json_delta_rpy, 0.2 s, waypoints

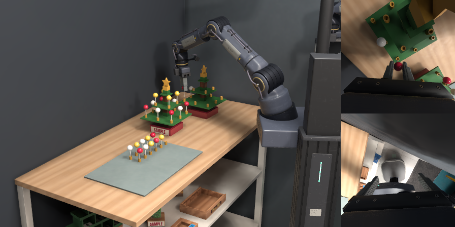R 358 -118 360, 0 0 -100, 0 -100 0, 110. L 439 588 151, -2 -10 -99, -92 -40 6, 23. Base. Camera -2098 464 962, 93 7 -35, 8 -100 0

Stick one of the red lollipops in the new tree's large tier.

{"right": {"position": {"x": -0.1, "y": -0.1, "z": 0.1}, "rotation": {"roll": 0.0, "pitch": -0.1, "yaw": 0.0}}, "left": {"position": {"x": -0.7, "y": -2.3, "z": -2.9}, "rotation": {"roll": -0.1, "pitch": 0.6, "yaw": 0.0}, "grip": 0.20}}
